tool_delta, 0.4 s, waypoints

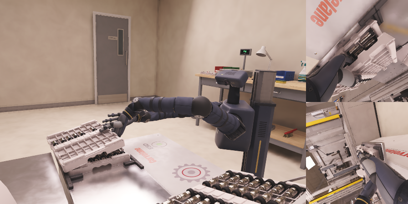R -185 300 1113, -29 -62 -73, -79 58 -18, 29, tips 56 104 74, 26 141 100, 4 153 102, -18 145 97, -40 123 85. L -221 351 923, -88 6 -48, -6 -100 -1, 15, tips 15 -37 124, 21 -67 126, 4 -67 126, -13 -66 121, -28 -77 109. Camera 1158, 1 21 98, 100 -4 0

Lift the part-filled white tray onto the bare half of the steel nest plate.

R500500500500500500501t500501500i500502497m500500500r500500500l500500500 L508506489499495499486t504471485i499518495m500511496r500504499l500503500
